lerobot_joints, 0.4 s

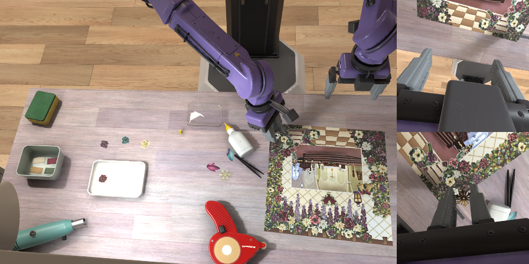R joints 111 5 59 67 108 64 -28, 602 56 70, 16 29 -94, 87 -49 0, 24. L joints 153 3 6 88 15 -77 29, 542 226 178, 0 0 -100, 0 -100 0, 94. Torso joints 588. Camera 1042 -18 993, -42 -12 -90, -8 99 -10
{"right_j1.pos": 111.2, "right_j2.pos": 4.6, "right_j3.pos": 59.0, "right_j4.pos": 66.8, "right_j5.pos": 108.3, "right_j6.pos": 64.2, "right_j7.pos": -28.3, "right_grip.pos": 26, "left_j1.pos": 153.2, "left_j2.pos": 3.4, "left_j3.pos": 6.4, "left_j4.pos": 88.2, "left_j5.pos": 15.2, "left_j6.pos": -77.2, "left_j7.pos": 28.6, "left_grip.pos": 100, "t1.pos": 588.5}

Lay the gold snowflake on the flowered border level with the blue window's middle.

{"right_j1.pos": 98.8, "right_j2.pos": -6.1, "right_j3.pos": 59.7, "right_j4.pos": 38.7, "right_j5.pos": 108.8, "right_j6.pos": 63.2, "right_j7.pos": -29.9, "right_grip.pos": 25, "left_j1.pos": 153.2, "left_j2.pos": 3.4, "left_j3.pos": 6.4, "left_j4.pos": 88.2, "left_j5.pos": 15.3, "left_j6.pos": -77.3, "left_j7.pos": 28.7, "left_grip.pos": 100, "t1.pos": 588.5}
